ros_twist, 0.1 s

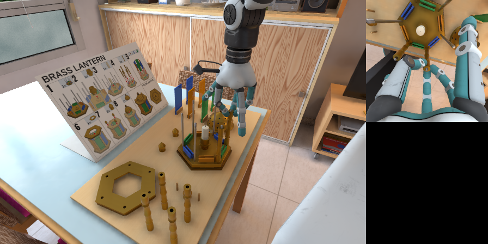R 444 -96 168, -1 0 -100, -30 -95 0, 10, tips 0 -13 146, 98 -32 141, 8 10 146, -7 10 146, -94 -30 144. Camera 146 329 488, 63 -52 -58, -64 -77 -1

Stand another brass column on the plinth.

twist: {linear: {x: 0.009, y: 0.001, z: -0.026}, angular: {x: 0.00, y: 0.00, z: 0.00}}
gripper: {position: 0.000}
thumb: {thumb_x: 0.000, thumb_y: -0.080, thumb_z: 0.050}
index: {index_x: -0.011, index_y: 0.004, index_z: 0.011}
middle: {middle_x: 0.030, middle_y: 0.060, middle_z: 0.040}
ring: {ring_x: -0.040, ring_y: 0.060, ring_z: 0.040}
little: {little_x: 0.000, little_y: 0.000, little_z: 0.000}
